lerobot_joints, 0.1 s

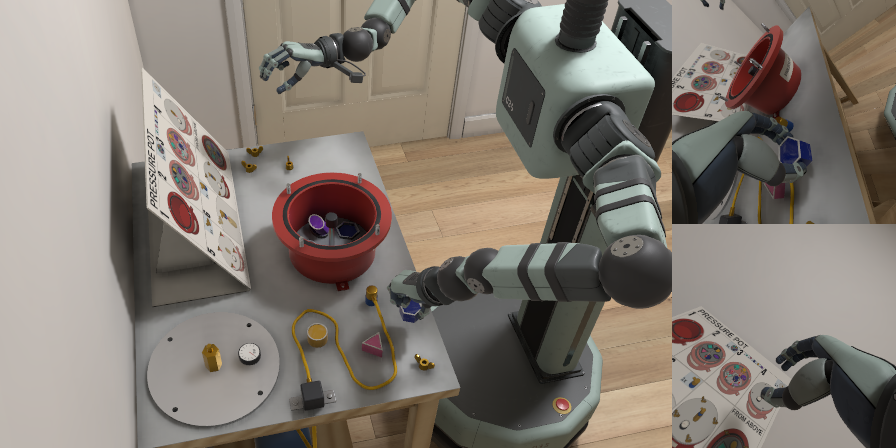R joints 114 75 36 125 -38 28 -97, 551 -250 258, 77 29 -57, 59 4 81, 35, tips 13 15 105, 20 63 105, 5 63 106, -8 34 55. L joints 127 67 24 128 20 2 -99, 382 220 62, 0 0 -100, -54 84 1, 32, tips 13 -16 104, 20 -61 106, 6 -61 105, -8 -34 53. Torso joints 713. Base. Camera 677 952 1101, -14 -67 -73, -98 21 0
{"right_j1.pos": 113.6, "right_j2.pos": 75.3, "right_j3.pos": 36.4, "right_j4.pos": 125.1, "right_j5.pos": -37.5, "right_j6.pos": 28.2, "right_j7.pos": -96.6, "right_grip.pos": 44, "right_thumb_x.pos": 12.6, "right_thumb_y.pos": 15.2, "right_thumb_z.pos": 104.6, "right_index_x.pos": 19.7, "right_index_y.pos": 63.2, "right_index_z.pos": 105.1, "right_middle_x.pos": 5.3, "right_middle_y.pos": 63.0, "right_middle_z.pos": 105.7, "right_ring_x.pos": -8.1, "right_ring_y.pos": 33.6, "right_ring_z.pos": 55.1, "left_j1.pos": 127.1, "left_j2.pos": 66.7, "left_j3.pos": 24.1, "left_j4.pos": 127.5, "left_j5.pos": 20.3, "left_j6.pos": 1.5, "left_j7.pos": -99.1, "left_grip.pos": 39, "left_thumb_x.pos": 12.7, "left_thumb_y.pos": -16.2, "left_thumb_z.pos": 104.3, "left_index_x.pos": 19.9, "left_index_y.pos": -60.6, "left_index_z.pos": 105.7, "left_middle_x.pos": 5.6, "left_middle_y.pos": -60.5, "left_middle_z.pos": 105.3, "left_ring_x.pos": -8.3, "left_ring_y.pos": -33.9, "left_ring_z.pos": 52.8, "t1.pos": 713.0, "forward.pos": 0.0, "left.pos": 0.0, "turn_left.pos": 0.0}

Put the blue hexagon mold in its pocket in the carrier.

{"right_j1.pos": 113.6, "right_j2.pos": 75.2, "right_j3.pos": 36.3, "right_j4.pos": 124.9, "right_j5.pos": -37.6, "right_j6.pos": 28.1, "right_j7.pos": -96.6, "right_grip.pos": 44, "right_thumb_x.pos": 12.7, "right_thumb_y.pos": 15.3, "right_thumb_z.pos": 104.6, "right_index_x.pos": 19.6, "right_index_y.pos": 63.1, "right_index_z.pos": 105.1, "right_middle_x.pos": 5.3, "right_middle_y.pos": 63.1, "right_middle_z.pos": 105.7, "right_ring_x.pos": -8.2, "right_ring_y.pos": 33.6, "right_ring_z.pos": 55.2, "left_j1.pos": 136.1, "left_j2.pos": 64.2, "left_j3.pos": 28.4, "left_j4.pos": 131.9, "left_j5.pos": 27.5, "left_j6.pos": -0.7, "left_j7.pos": -87.8, "left_grip.pos": 21, "left_thumb_x.pos": 13.4, "left_thumb_y.pos": -29.5, "left_thumb_z.pos": 101.8, "left_index_x.pos": 19.7, "left_index_y.pos": -52.7, "left_index_z.pos": 104.5, "left_middle_x.pos": 5.4, "left_middle_y.pos": -52.6, "left_middle_z.pos": 103.4, "left_ring_x.pos": -8.3, "left_ring_y.pos": -33.9, "left_ring_z.pos": 51.6, "t1.pos": 713.1, "forward.pos": 0.0, "left.pos": 0.0, "turn_left.pos": 0.0}
